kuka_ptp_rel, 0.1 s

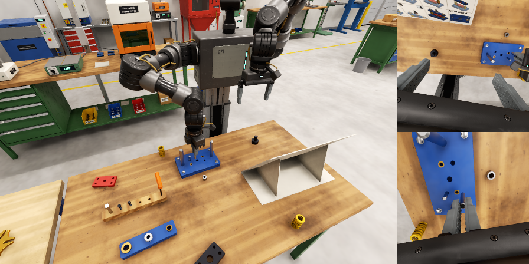R joints 102 38 -120 117 -66 -2 -120, 455 -275 984, 0 0 -100, 96 28 0, 9. L joints 145 -9 -129 98 -33 48 -157, 456 -25 1241, 0 0 -100, 0 -100 0, 110. Torso joints 834. Base. Camera 1058 -383 1624, -75 16 -64, 21 98 -1

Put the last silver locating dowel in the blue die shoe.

R: PTP_REL {A1 -1.66, A2 -1.70, A3 0.00, A4 0.62, A5 0.76, A6 -2.03, A7 0.22}
R: GRIP(0.4)
L: PTP_REL {A1 0.02, A2 -0.08, A3 0.05, A4 -0.05, A5 -0.02, A6 0.04, A7 0.05}
